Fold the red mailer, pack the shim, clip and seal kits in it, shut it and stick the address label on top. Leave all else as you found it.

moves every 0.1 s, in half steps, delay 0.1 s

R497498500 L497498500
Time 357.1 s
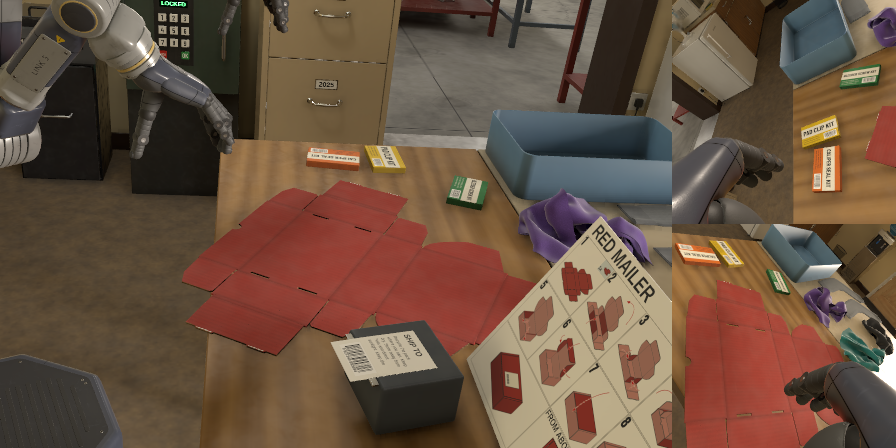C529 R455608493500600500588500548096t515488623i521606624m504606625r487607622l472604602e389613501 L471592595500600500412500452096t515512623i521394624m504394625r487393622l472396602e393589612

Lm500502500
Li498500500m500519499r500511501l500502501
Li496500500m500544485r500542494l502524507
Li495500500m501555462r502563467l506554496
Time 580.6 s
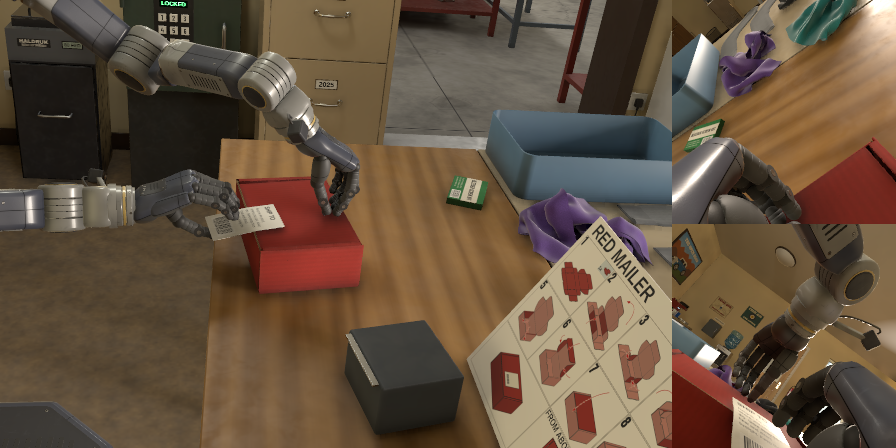C529 R468647512577561519559421515037t514518624i521570625m503570625r487570621l472573609e350629452 L512644525500600499403500475001t516461624i521446625m504444625r488444621l472441609e427604570

R514542503t501504500 Li501495502
R520524505t500503500
R523510505t500503500i500498500r500495500l500494500 Li501494502m500498501
R523502505t500506499i500496499m501498500
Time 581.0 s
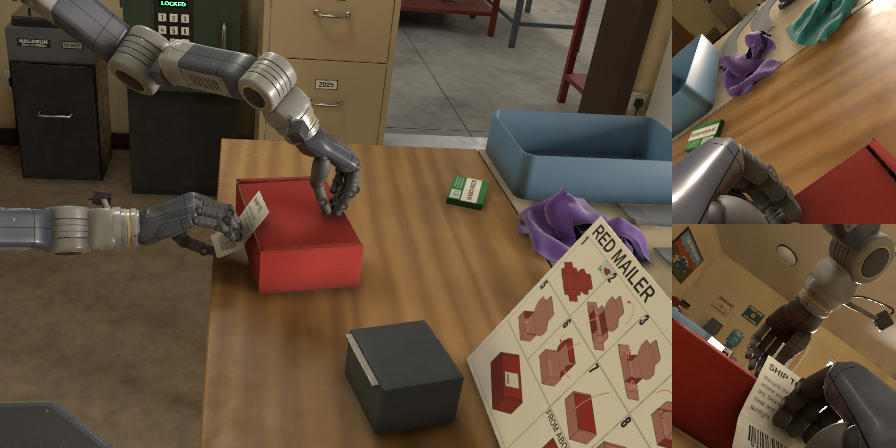C529 R470656512577561519559421515032t515523624i521570625m503570625r487570621l472573609e355631451 L512644525500600499403500475001t516462624i521446625m504445625r488444621l472441609e427604570

R520500505 Lt499501500
R513498504i500497500m500498500r500496500l500496500 Li500493502m500497501
Rt500501500i500499500 Lt499501501m500498502
R504502501
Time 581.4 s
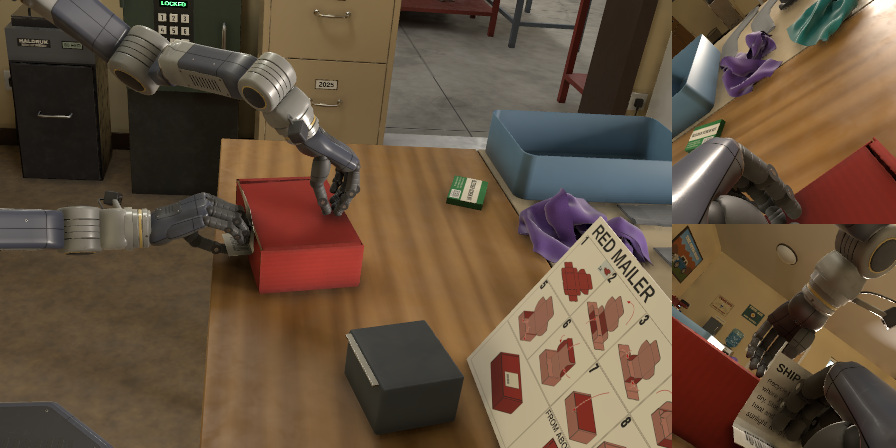C529 R473656513577561519559421515023t515528623i521566625m504565624r488565621l472566609e358632452 L512644525501600499403500475002t515462624i521445625m504444625r488444621l472441609e427604570

Rm500501501r500498500l500498500 Li500494502
Rt500499500
Lt500501500
Re507502493
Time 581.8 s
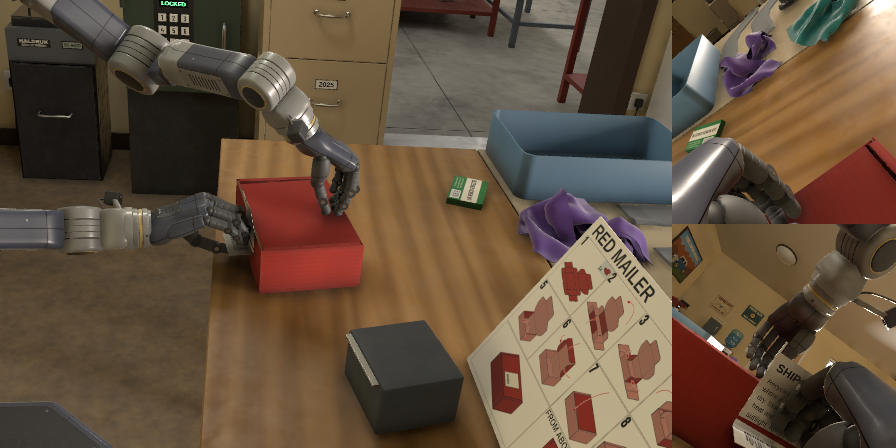C529 R473656513577561519559421515023t515527624i521565625m504565624r488561621l472563609e358632452 L512644525501600499403500475003t515462625i521444625m504444626r488444621l472441609e427604570

Re512502487
Rt500499501m500502501 Lm499498501
Re512502487
R501504501t501509498i500495499m500499500
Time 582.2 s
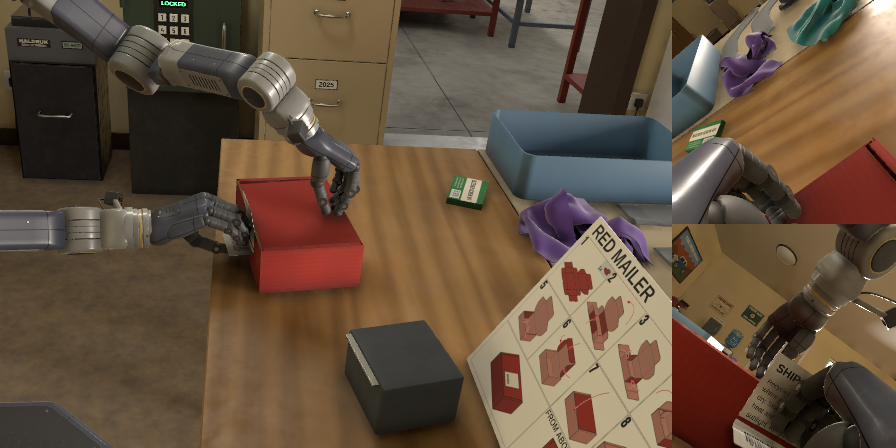C529 R474656513577561519559421515023t515526624i521565625m504564624r488561621l472563609e360632451 L512644525501600499403500475003t515462625i521445625m504444625r488444621l472441609e427604570

R500502500t502522493i500489497m500496498 L496520504t500501499
R499502499t504532487i499484495m500493497 Li501493502m500498501
R497500500t503526489e501500493 Li501493502
R496502502t502516493i499490497m500494499r500497500l500497500e501500493
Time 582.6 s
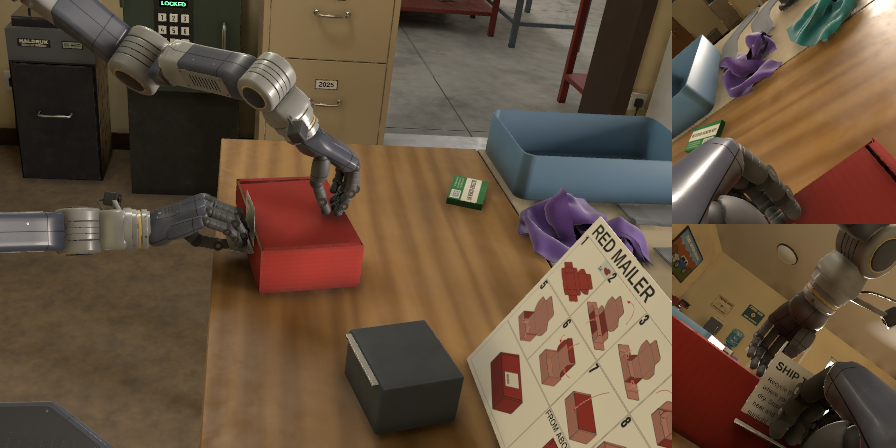C529 R473656513577561519559421515000t517544619i521556622m504561623r488561621l472563609e361632449 L512644525501600499403500475003t515463624i521445625m504444625r488444621l472441609e427605570

R494500500t501512495i500487496m501494499e498498496 Lt500499501
R496500496t501512495i500485495m501493499r500496500l500496500 L494520503
R494500497t502515493i499483493m500493498r500496500l500496500 Li501492502
Rm500493498r500496500l500496500
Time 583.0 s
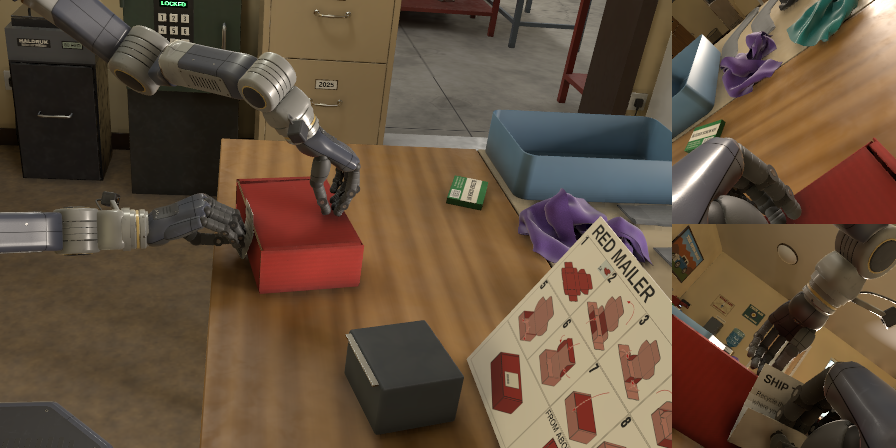C529 R472656513577561519559421515000t517547619i521556624m505558623r488558621l472560609e361632448 L512644525501600499403500475003t515463624i521445625m504445625r488444621l472441609e427604570

Rt502517492i499483493m500493498r500497500l500497500
Ri502482492r500498500l500498500
Rt503518492i503481492r500498500l500498500
R494494497t504519491i503480491m500494497r500498500
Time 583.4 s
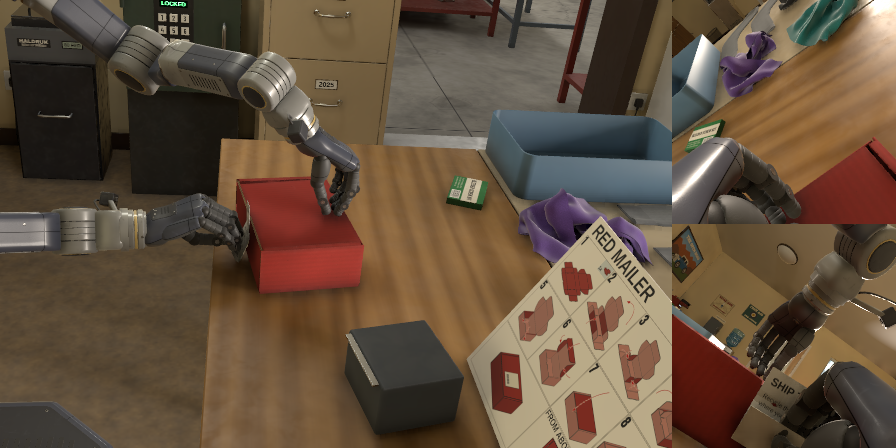C529 R472656513577561519559421515000t515547619i516556624m504555624r487554621l472556609e360632447 L512644525500600499403500475003t515462625i521444625m504444625r488444621l472441609e427604570

R486486495500498500500
R481480491i500479491m501492497r500498500l500498500 Lt500501499i501492502
R481478491 Lm500498501
R481478493 Lt500501500
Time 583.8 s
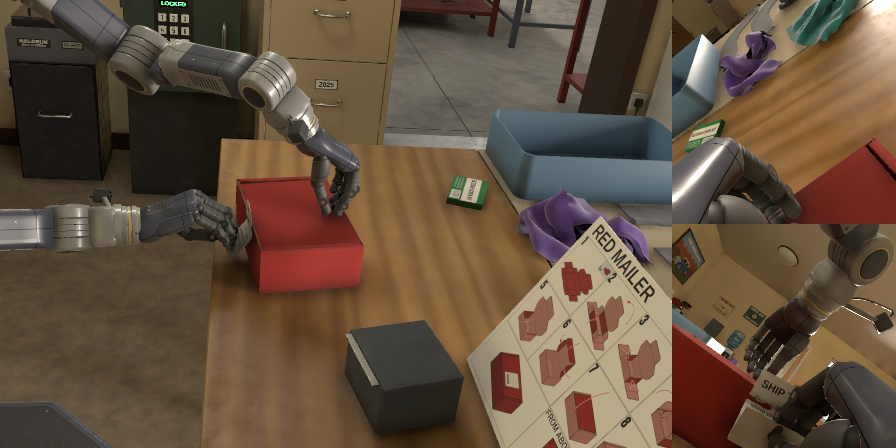C529 R469654511577561520559421515000t518547620i522555625m504556624r487552621l472554609e357631446 L512644525500600499403500475003t515462624i521444625m504444625r488444621l472441609e427604570

R484476493500498500500
R487472496 Lt500501501
R489470497 Lt500496499i500499500m500501500
R490470499 Lt501492497i499504499m500502499
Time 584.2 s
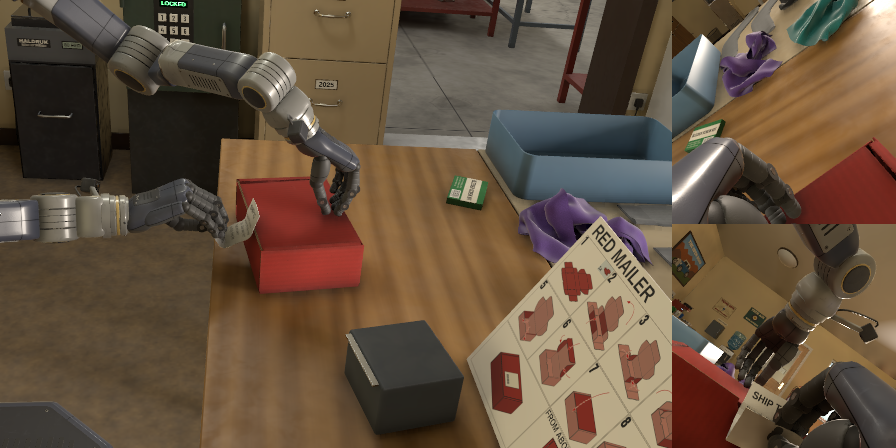C529 R466648510576561520559421516000t518547620i522555625m505555625r487551621l472553609e353629444 L512644525501600499403500475003t515462624i521444625m504444625r488444621l472441609e427604570

R494468497 Lt501491497m500503499
R497466500
R497462503 Lt500505502i500497501m500498501
R499460504 Lt500505502i501496502
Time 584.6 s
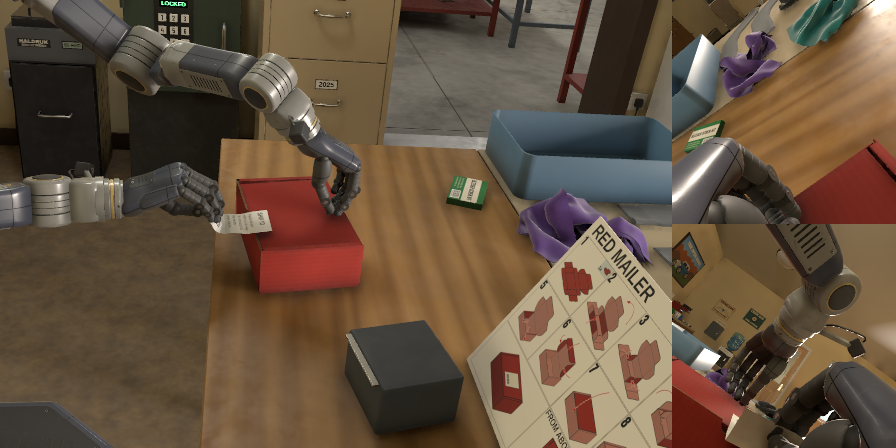C529 R464641510576561520559421516000t518547620i522555625m505555625r487551621l472553609e350628444 L512644525501600499403500475000t515457622i520447624m504447624r488444621l472441609e427604570

R502458504t500519490 Li501496502
R509454505 Lt500505502i501496502m500497502
R514452508
R519450509 Lt500505501i500495501
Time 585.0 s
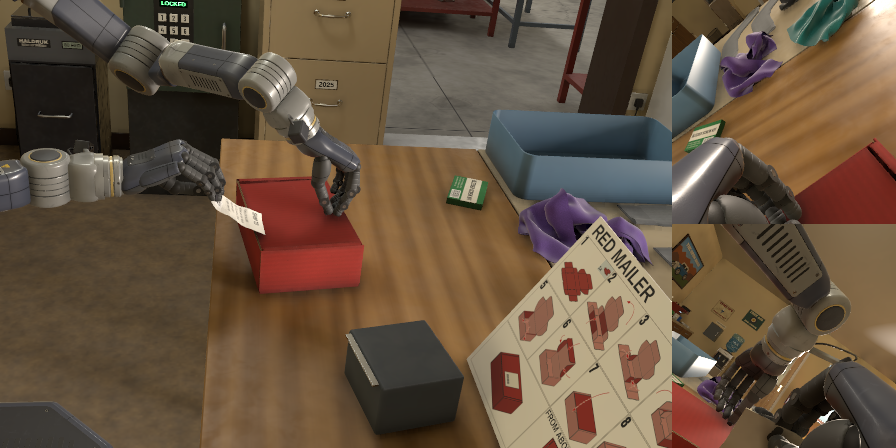C529 R465632510576561520559421516000t518547620i522555625m505555625r487551621l472553609e349628447 L512644525501600499403500475000t515460624i521447625m504445625r488444621l472441609e427604570

R519448509 Li500494502m500497501
R523450511 Lt499506501
R527456515 Lt499506502
R521470512 Lt499505502i501493502
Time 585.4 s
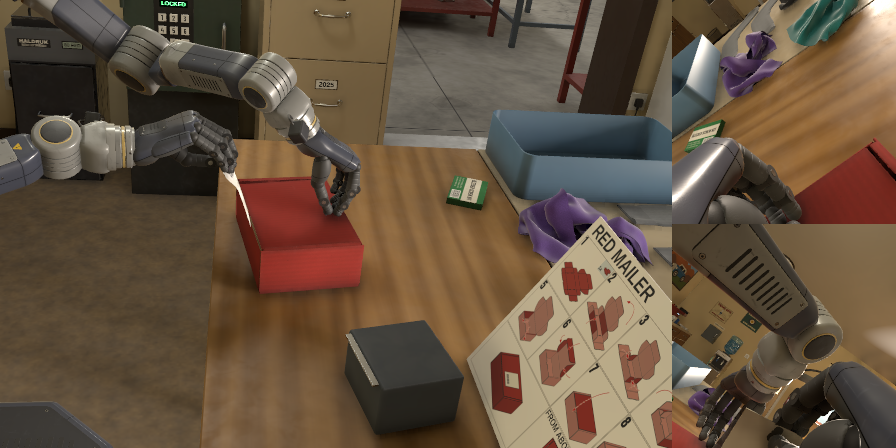C529 R469621513576561520559421516000t518547620i522555625m505555625r487551621l472553609e356631450 L512644525501600499403500475000t515461624i521446625m504445625r488444621l472441609e427604570

Lt499505501
R500498500 Li501493502m499497502
Lt499506501
Li500492502
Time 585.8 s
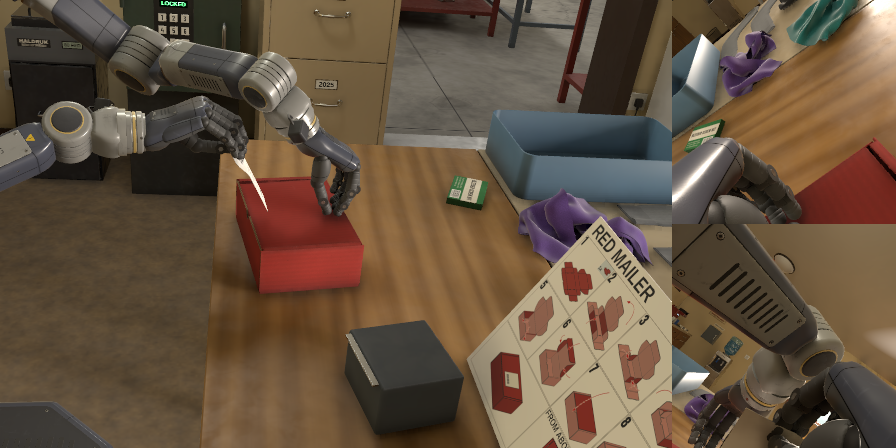C529 R472617514576561520559421516000t518547620i522555625m505555625r487551621l472553609e361633452 L512644525500600499403500475002t515462624i521446625m504444625r488444621l472441609e427604570

hold
Lm500497502
R501502501 Li501492503
Rt500518491i497479489m500492495
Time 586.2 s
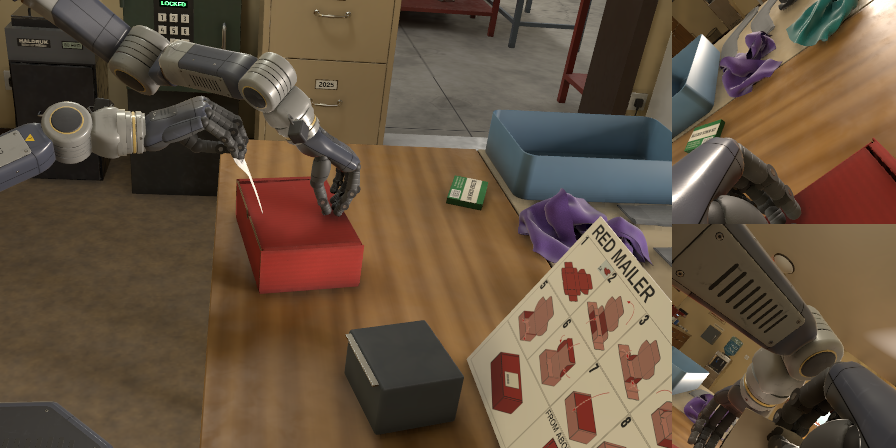C529 R472617514576561520559421516000t518547620i522555625m505555625r487551621l472553609e361633452 L512644525500600499403500475002t515462624i521445625m504444625r488444621l472441609e427604570

Li501491503
Lt500503501
Lt500502501
L494514503t500501501
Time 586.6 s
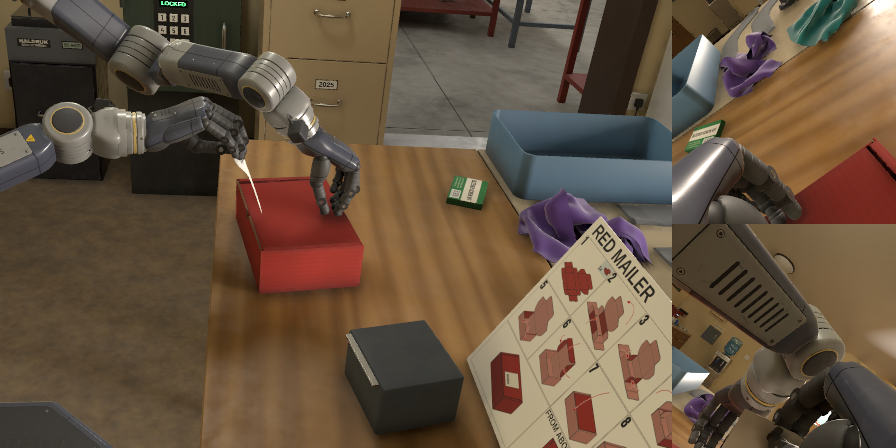C529 R472617514576561520559421516000t518546621i522554625m505555625r487551621l472553609e361633452 L512644525501600499403500475005t515465625i521445626m504444625r488444621l472441609e427604570

L493496504
L490474513t500501500
L484454537496498499500t501498499i500494500m500501500e495500537
L472444559491500497500t501497499i499504498m500502499
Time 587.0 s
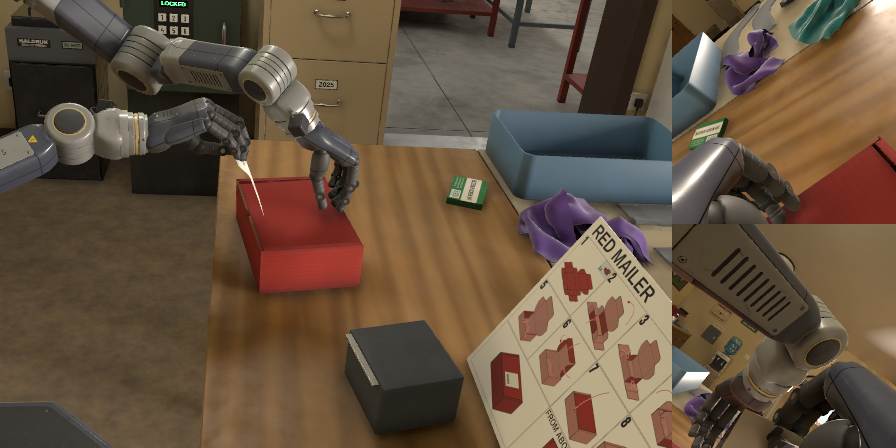C529 R473618514576561520559421516000t518546621i522554625m505555625r487551621l472553609e361633452 L511641527499600499403499475011t514465625i522437628m504442627r488444621l472441609e427604571

L463448576489500497500i499507498
L459454583487498496500
L457460586486498495500m500501499
R507500501 L452466585484500496500
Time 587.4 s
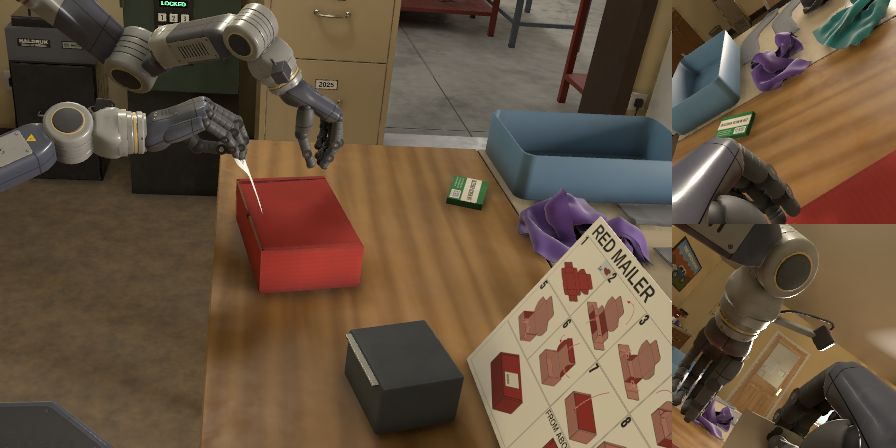C529 R472617514576561520559421516000t518546621i522554625m505555624r487551621l472553609e361632452 L503630543503599490404500474004t515463625i521443626m504443626r488444621l472441609e420609584

R534500508504496501500 L450470585486500497500i500501500e443528551
R560500513506494503500 L455476573489500497500
R568498515509494503500 L474488542493500499500
R568498515509494503500
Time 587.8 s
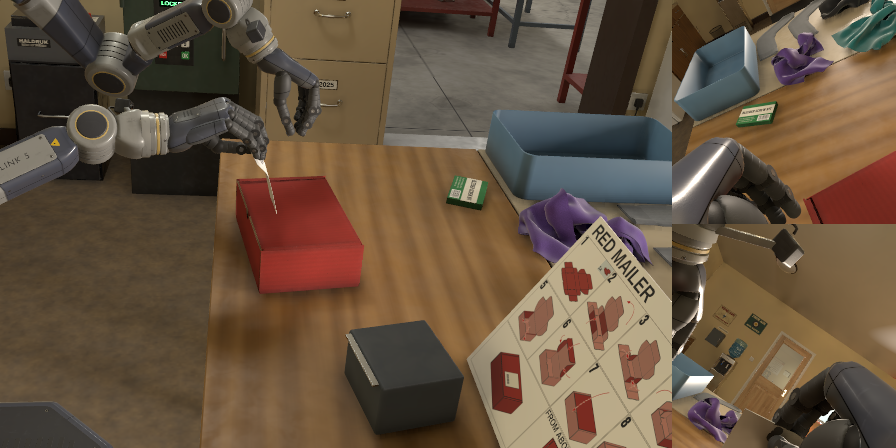C529 R482617517575562524560421515000t518546621i522554625m505555625r487551621l472553609e368634455 L494624559506598480404501473003t515463625i521444626m504444625r488444621l472441609e408616594

R568498513509492503500
R568498513507492501500
R567498514508492500500 L499498499
R557500513507494501500
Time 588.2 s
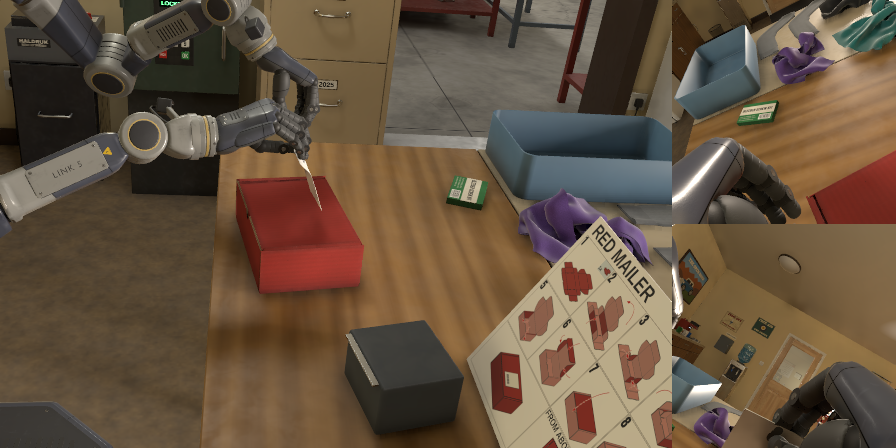C529 R497617521572561532560421514000t518546621i522554625m505555624r487551621l472553609e382636460 L494624559506598480404500474003t515463625i521444626m504444625r488444621l472441609e406616595

R531500508504498501500
R507498501
Rt500517492i497479489m500492496
hold
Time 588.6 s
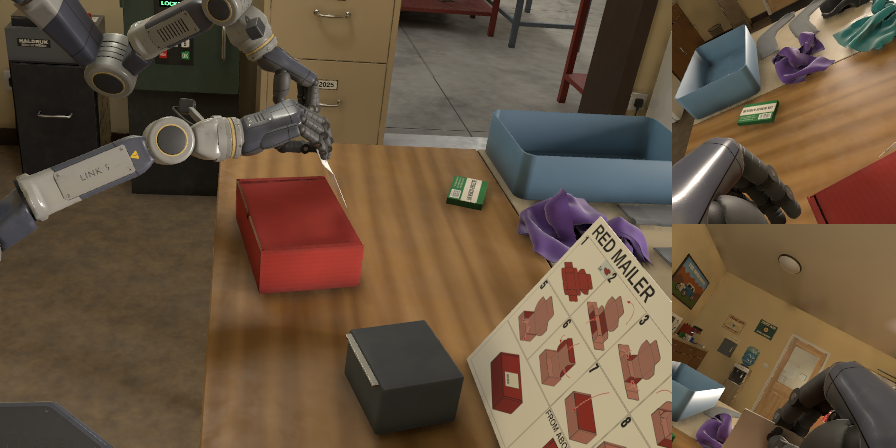C529 R503617522571561535561422513000t518546621i522554625m505555625r487551621l472553609e389635462 L494624560506598480404500474003t515463625i521444626m504444625r488444621l472441609e407616595

hold
hold
L499500499
hold
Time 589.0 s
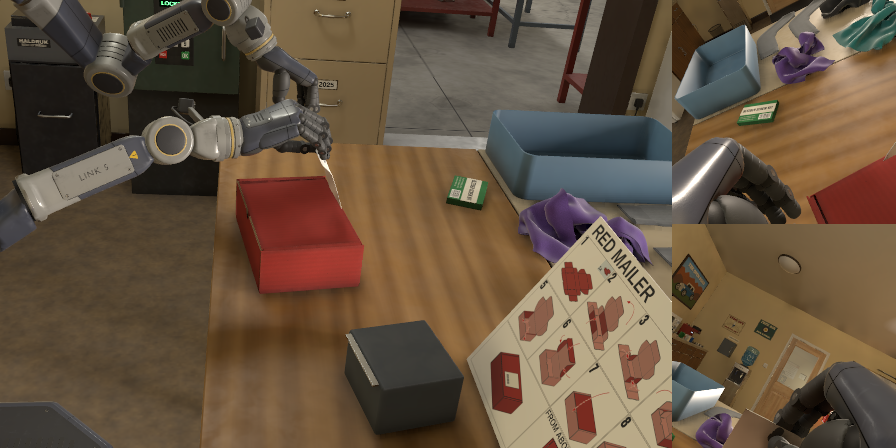C529 R503617522571561535561422513000t517546621i521555625m504555624r487551621l472553609e389635462 L494624560506598480404500474003t515463625i521444626m504444625r488444621l472441609e407616595

hold
R499514501
R497528503 L501500493500502500500
R497532500 L513504466506514500500
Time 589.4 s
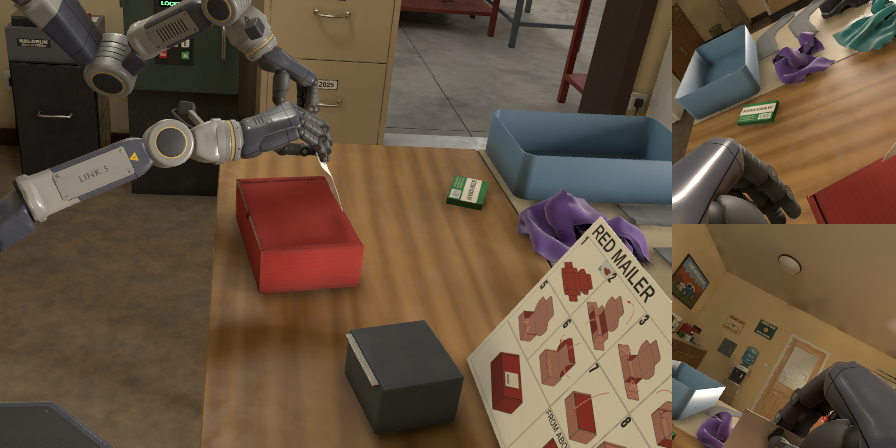C529 R503620522571561535561422513000t517546621i521555625m504555624r487551621l472553609e389635462 L494624559506598480404500474003t515463625i521444626m504444625r488444621l472441609e406616595

R496530499 L524508437511526500500
R486526495 L529510423513530501500
R474524492 L529510420513530501500
R469522492i498478488 L529510420514530500500
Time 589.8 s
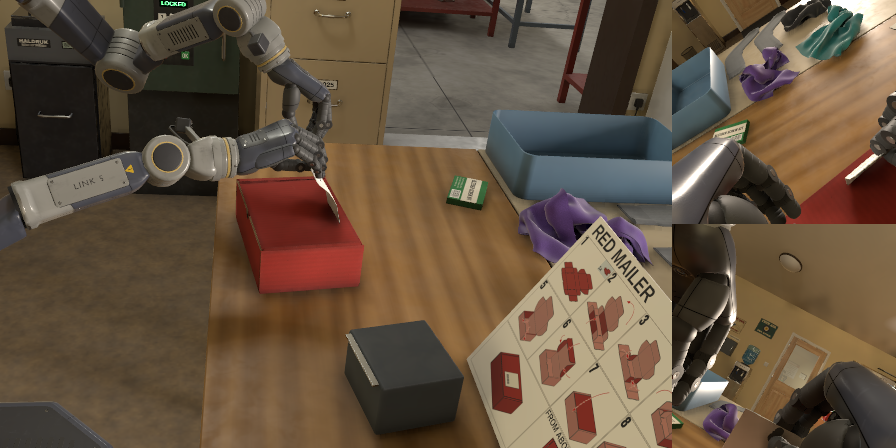C529 R501626522571561535561422513000t517546621i521555625m504555625r487551621l472553609e385635461 L499626546501599487400500492003t515463625i521444626m504444625r488444621l472441609e413612592

R467524491 L529510423514530500500e546464469
R469526492 L528514427511528500500e542464468
R473530494 L527518432510526501500
R477534495 L517532447508520500500
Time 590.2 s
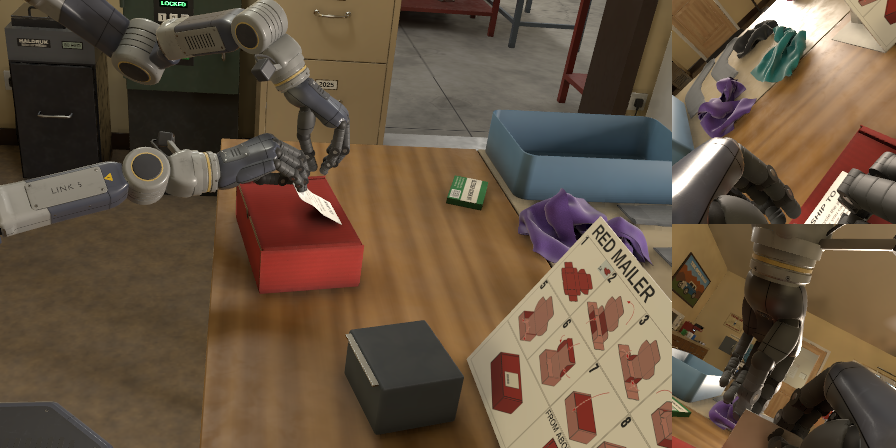C529 R495631520571561535561421513000t517546621i521554625m504555625r487551621l472553609e378635459 L506629530499600497401499514003t515463625i521444626m504444625r488444621l472441609e423605585

R479536493 L508546469504512498500
R480532498500498500500 L500554489501506499500
R486528500 L497550497
R491522497 L496540502
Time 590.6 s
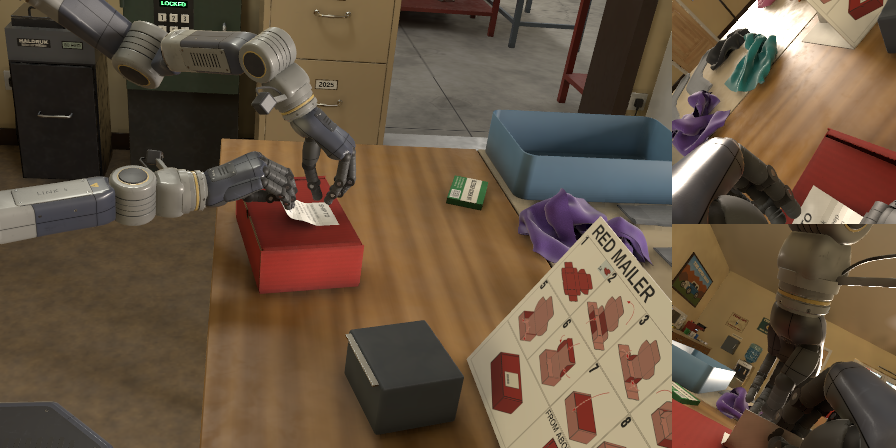C529 R491639519571561536561422513000t517546621i521554625m504555625r487551621l472553609e373635457 L508640524498600501403498522003t515463625i521444626m504444625r488444621l472441609e425605579

R496516499 L497528500
L499520501
R497502500 L497518500
L496520502
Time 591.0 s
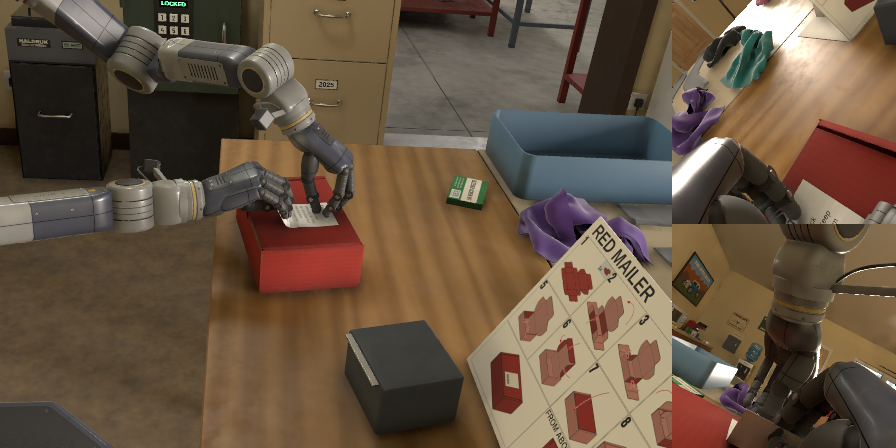C529 R490642519571561536561422513000t517546621i521554625m504555624r487551621l472553609e372635456 L508644524499600500403499523003t515463625i521446625m504444625r488444621l472441609e423607579

Li501498500
Li501497500
Lt500499500
Rt500513494i498483492m500495497 Li500498501
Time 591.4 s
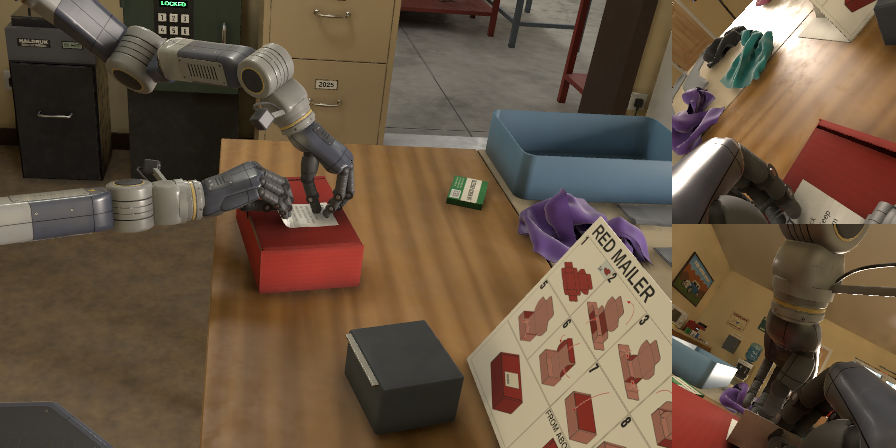C529 R490642519571561536561422513000t517546621i521554625m504555625r487551621l472553609e372635456 L508644524499600500403499523003t515463625i521445625m504445625r488444621l472441609e423607579

R500496500t500505498i499494498m500498499 Lm500499501
R503496500t500499500i502501500m500501500r500501500l500501500
R504494498t502498500i503502500m500502500r500502500l500503500 Li500498501
R504494498t501497500i501503500m500503500r500504500l500504500 Lt500498499
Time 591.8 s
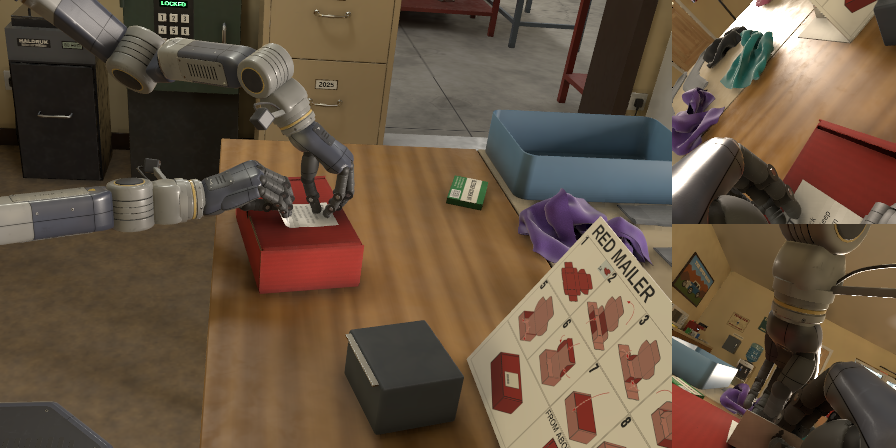C529 R490642519571561536561422513000t516544621i520556625m504556625r487552621l472553609e372635457 L508644524500600500403500523003t515463625i521445625m504445625r488444621l472441609e423607579

R503494500t500496500i501504500m500504500r500505500l500505500
Rt499484502i501512501m500512501r500516500l500515500
R497496500t498480502i501511500r500514500l500512500 Li500497501
R493496499t498479502m500508500r500512500l500509500 Li500496501m500498501
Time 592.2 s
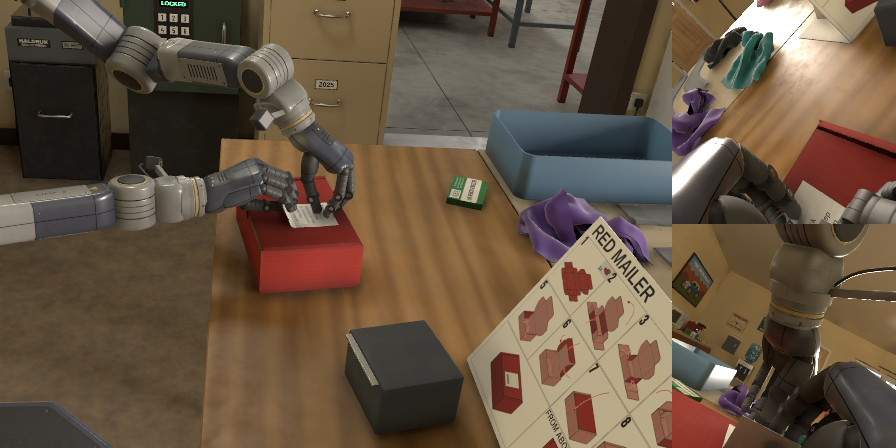C529 R491640519571561536560421513013t516536622i521564625m504564625r487563621l472564609e373635457 L508644524500600499403500523002t515463624i521446625m504445625r488444621l472441609e423607579

R490498496t498482502m500503500l500506500 Lt500498500m500497501
R487496496t499489501i500502500
R480494495m500501500
R473494494500500500500t499497500 Li500495502m500497502
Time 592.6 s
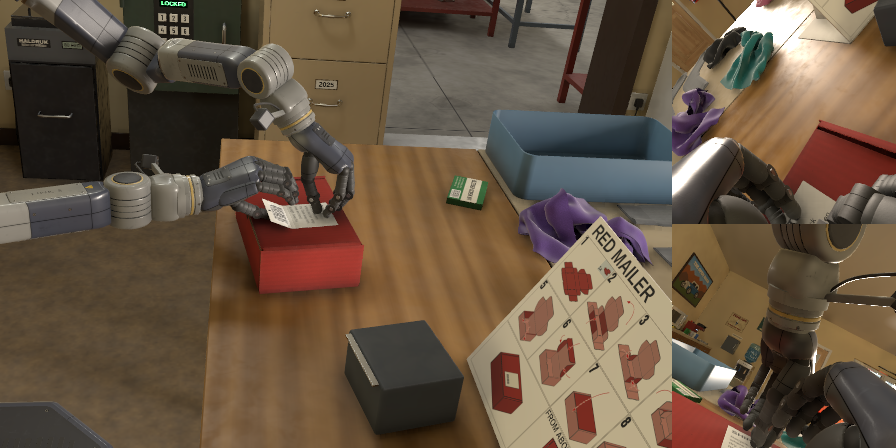C529 R489640519571561536560421513037t515517625i521570625m504569625r487571621l472572609e371635456 L508644524500600499403500523002t515462624i521445625m504445625r488444621l472441609e423607579

R469496492t500499500 Lt500499500
R469498492t501501500
R476500493t501502499 Lt497495499
Rt502504499 Li500495501
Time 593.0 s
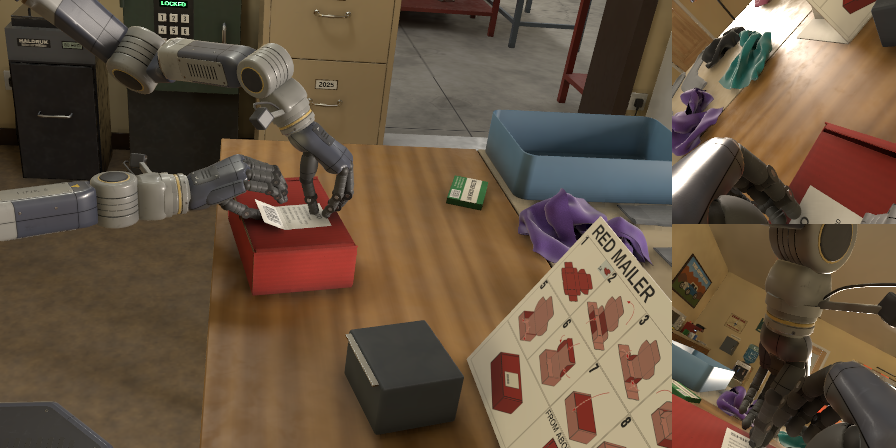C529 R484639517571560536560421513038t514517625i521570625m504570625r487571621l472573609e367634454 L508644523499600499403499523004t517464625i521445625m504444626r488444621l472441609e423607579

Rt501505500 Lt497496499
R501504501t501505500 Lt498498499m500498501
Li500495502
Rt500502500
